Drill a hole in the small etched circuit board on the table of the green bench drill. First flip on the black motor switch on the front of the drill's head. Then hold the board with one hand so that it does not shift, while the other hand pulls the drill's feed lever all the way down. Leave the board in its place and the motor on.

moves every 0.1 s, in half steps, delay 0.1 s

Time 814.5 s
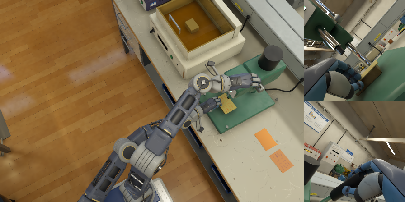C567 R583739371568568525573433484019t513524604i518554605m503556606r490549602e484743297 L569840386566567534444574463004t513467602i518451604m504450605r489452602e454814322

hold
hold
R493500491502502498500
R485506487502502496500
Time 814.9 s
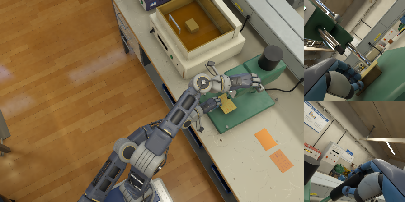C567 R583739371568568525573433484019t513524604i518554605m503556605r490549602e484743297 L569840386566567534444574463004t513467602i518451604m504450605r489452602e454814322

R476514484501504494500
R468522481501506492500
R460534478501508490500
R456542476503510488500
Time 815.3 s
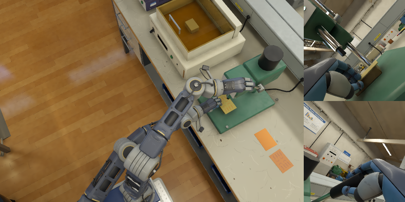C567 R577744368573564524569430481018t513524604i518554605m503556605r490549602e479742294 L569840386566567534444574463004t513467602i518451604m504450605r489452602e454814322

R456552476503510488500
R458558478501510488500
R462562481501512486500
R468566483503512486500t498516495i499490497m501491497
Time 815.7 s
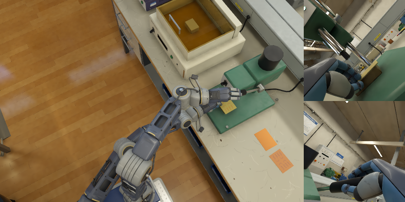C567 R567757363582555518558422475015t517526604i517552605m503556605r490549602e472740290 L569840386566567534444574463004t513467602i518451604m504449605r489451602e454814322

R472572484503510488500
R479574488501510488500
R485570491501510488500t496514495i500492497
R491564495501510490500t495512496i500493498
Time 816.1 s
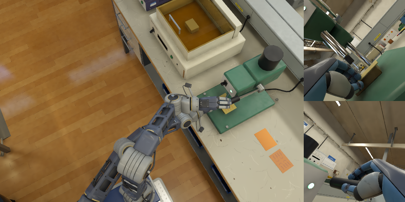C567 R562770361588546514548418470014t517527604i517552605m504555605r490549602e473741292 L569840386566567534444574463004t513467602i518451604m504449605r489451602e454814322

R498558496501508492500t495511496i500494498m500492497r500497499
R500552498501506494500t494511496e535510531
R502544498499506494500t494510496m500493497e533512527
R504536498500506496500
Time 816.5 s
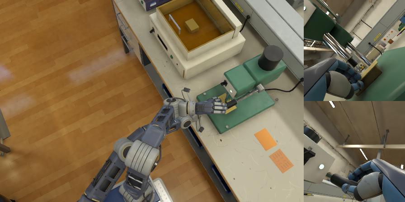C567 R561782360592538509539414467014t516526604i517551605m503555605r489549602e480743300 L569840386566567534444574463004t513467602i518451604m504449605r489451602e454814322

R504530500500504498500t494512496
R504524500500504498500t494515495i500492498m501492497
R504518500t494518494i500490497m501491497r500497499
R504516500t494518493
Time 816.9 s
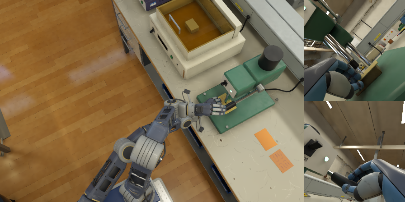C567 R561786361593536507536413465014t516527604i517552605m504555605r489549602e484745304 L569840386566567534444574463004t513467602i518451604m504449605r489451602e454814322

R504514500500502502500t493516494
R504514500t493513495i500491497m500493497
Rt492509496i500491497r501496498 Lr500502499
R506514499498500504500t492508497i499491498r501495498
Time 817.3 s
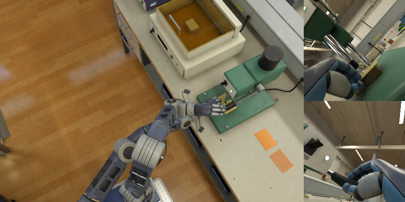C567 R561787361594534507534413464014t516529604i518554605m504557606r489550603e484745305 L569840386566567534444574463004t513467602i518451604m504449605r489451602e454814322

Ri499490497m500489496
Rt492511496i499488496m501488496r501493497
Lr500501500
hold
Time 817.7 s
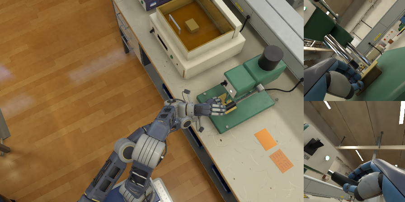C567 R561787361594534507534413464015t515529603i517554605m504557606r489551603e484745305 L569840386566567534444574463004t513467602i518451604m504449605r489452602e454814322

Rt492511496
hold
hold
R506500495499498506500t491512495i500487496
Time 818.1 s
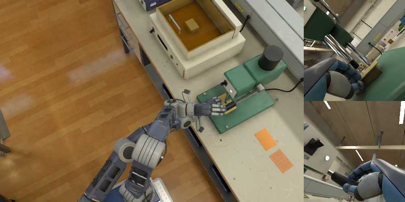C567 R561787361594534507534413464015t515528604i517554605m504557606r489550603e484745305 L569840386566567534444574463004t513467602i518451604m504449605r489451602e454814322

R506486495499498508500
R505464493497496510500
R505446491497494514500t493514495i499494498m499492497
R509430493497492516500t494513495i499498499m499494497r501495498
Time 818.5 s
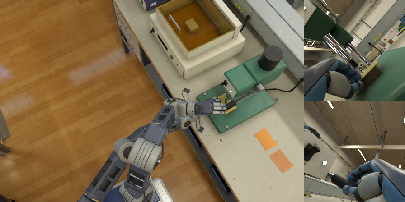C567 R561781361592539510540414467013t513526604i518548604m505554605r489549602e481744301 L569840386566567534444574463004t513467602i518451604m504449605r489451602e454814322

R516420495498490518500t495512496i499500500m499495498
R524414498498490518500t496510497i500502501r501495498
R530414501498490518500t496511497
R541416506498488518500i500498499r501496498
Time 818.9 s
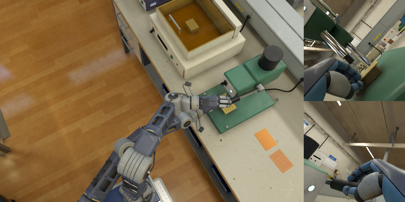C567 R563764362585550516552420472014t512525604i517549604m504554605r489549602e473741291 L569840386566567533444574463004t513467602i518451604m504449605r489451602e454814322

R547418510498488518500m500496498
R551428511497490516500t496510497i500498499m500496499r501497499
R553438513499490514500r501497499
R549450512499492512500t496511497 Lr500502499
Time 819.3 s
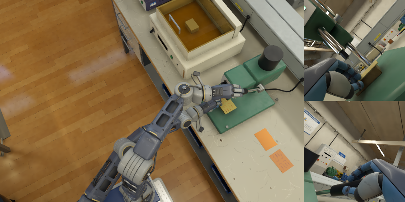C567 R573747367575562523566428479014t512524604i517547603m504555605r490550602e475741292 L569840386566567534444574463004t513467602i518451604m504449605r489451602e454814322

R545462510499494510500m500495498
R539472507499494508500r500497499 L500504498
R534478503499496506500t497508498m500496499r500498499 L500500498t500499500
R528484499t499503500m500499500r500499500 L500498496t500501501i500499500m500501500r501500500
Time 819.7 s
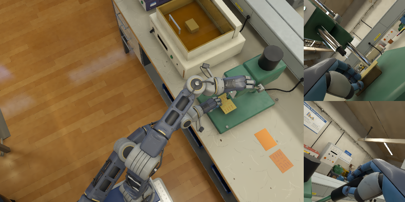C567 R580741370570567525572432483014t513524604i517547604m504555605r490550602e481743296 L569840386566567533444574463004t513467602i518451604m504450605r489452602e454814322

R520490494500500502500t500499500i500501500m500501500r500501500 L498494496t500507502i500496501m500497500r500495500
R513494493t499497500i500503500m500503500r500504500 L495490494t500510502i500494501m500495500r500492500
R509494493t498501500i500499500m500501500r500501500 L493486495t500510501i500492501m500493500r500491500
R501490492t498500500i500501500m500502500r500502500 L485482491500500498500
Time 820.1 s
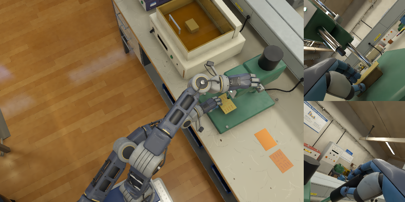C567 R582739370569568525572433483021t515520605i518551604m504557606r490552602e483743297 L569839386566568533443573463017t513475604i518446605m504445605r489445602e453811322

R493482491t498496499i500506500m500505500r500508500 L473478486498498496500t500506500i500495500m500495500r500495500
R489476489500498500500t497487499i500519500m500512500r500514500 L456470480495496492500t500506500i500495500m500495500r500495500
R485472489t498495499i499511500m500503500r500507500 L443462473493496491500t500506500i500495500m500495500r500495500
R475464488t499490500i499519499m500510500r500513500 L435458472493496491500t500507500i500493500m500493500r500493500
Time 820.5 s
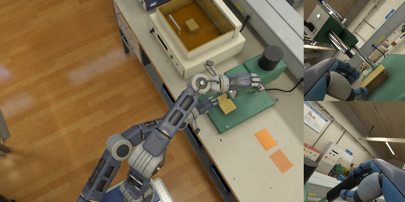C567 R580736369569568526573433483040t512512604i518565605m504565606r490563602e482743296 L560832382569565533448575459030t513482604i518439605m504439605r489439602e444798323

R467454485t500497500i500506500m500504500r500507500 L435456470493496491500
R458442480t500491500i500509500m500511499r500512500 L439458469493496491500t500507500i500494500m500493500r500493500
R454436476t501497500i500500501m500504500r500505500 L445464473493498493500i500496500
R454436476t501492500i500506501m500509500r500509500 L460472480495498494500t500505500i500496500m500496500r500496500e458470498
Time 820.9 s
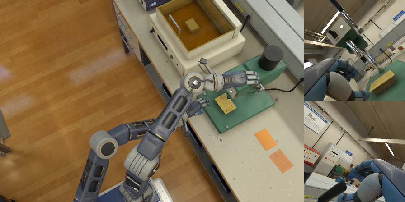C567 R572724366568568526573433484056t512505605i517574605m503573605r490574602e478742294 L547824376572562531455576454045t513489604i518432605m503431605r489431602e431785321

R458440478t500495500i500504500m500505500r500505500 L475482488498498496500
R468454483t500493500i500506500m500506500r500506500 L489492493
R479470488t500496500 L496496496
R489484493i500502500
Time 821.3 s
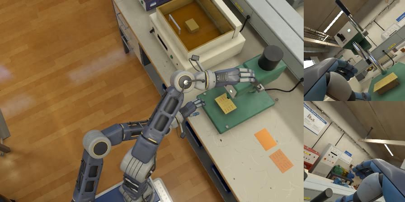C567 R564714362568568526573433484069t512499605i517580605m503580606r490580602e476741293 L543822375573561531456576452049t513492604i518430605m503430605r489429602e427782321

hold
hold
hold
hold
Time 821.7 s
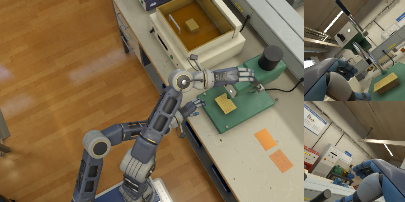C567 R564714362568568526573433484070t513498605i517581605m503580606r490581602e475741293 L543822375573561531456576452050t513492604i518430605m503430605r489429602e427782321

hold
R502500496 L502498498
hold
hold
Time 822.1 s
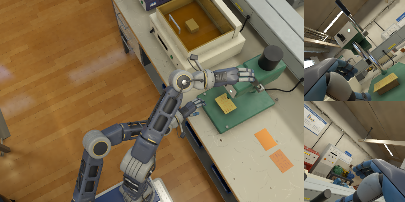C567 R564714362568568526573433484070t513498605i517581605m503580606r490581602e475741293 L543822375573561531456576452050t513492604i518430605m503430605r489429602e428782321

hold
hold
hold
hold
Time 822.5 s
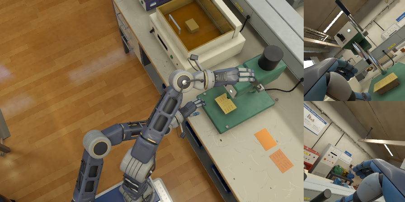C567 R564714362568568526573433484070t513498605i517581605m503580606r490581602e475741293 L543822375573561531456576452050t513492604i518430605m503430605r489429602e428782321

hold
hold
hold
hold
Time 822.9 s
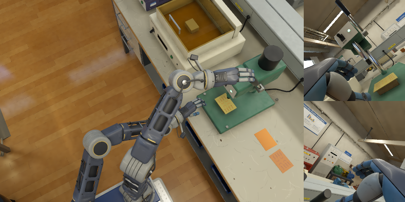C567 R564714362568568526573433484070t513498605i517581605m503580606r490581602e475741293 L543822375573561531456576452050t513492604i518430605m503430605r489429602e428782321

hold
hold
hold
hold
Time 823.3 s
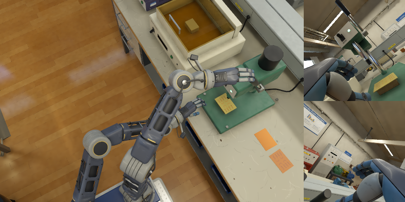C567 R564714362568568526573433484070t513498605i517581605m503580606r490581602e475741293 L543822375573561531456576452050t513492604i518430605m503430605r489429602e428782321

hold
hold
hold
hold
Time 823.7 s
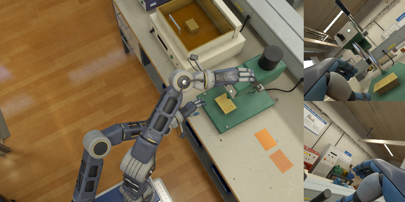C567 R564714362568568526573433484070t513498605i517581605m503580606r490581602e475741293 L543822375573561531456576452050t513492604i518430605m503430605r489429602e428782321

hold
hold
hold
hold
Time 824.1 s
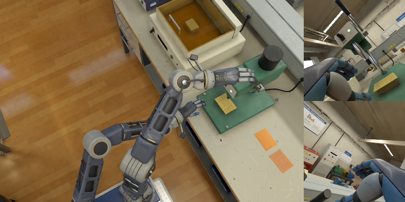C567 R564714362568568526573433484070t513498605i517581605m503580606r490581602e475741293 L543822375573561531456576452050t513492604i518430605m503430605r489429602e428782321

hold
hold
hold
hold
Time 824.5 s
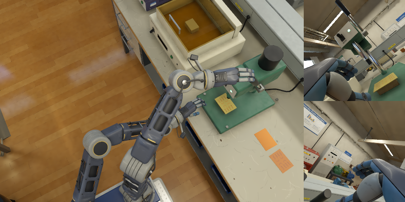C567 R564714362568568526573433484070t513498605i517581605m503580606r490581602e475741293 L543822375573561531456576452050t513492604i518430605m503430605r489429602e428782321

hold
hold
hold
hold
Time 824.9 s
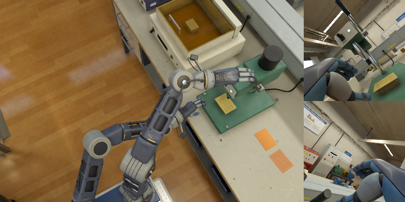C567 R564714362568568526573433484070t513498605i517581605m503580606r490581602e475741293 L543822375573561531456576452050t513492604i518430605m503430605r489429602e428782321

hold
hold
hold
hold
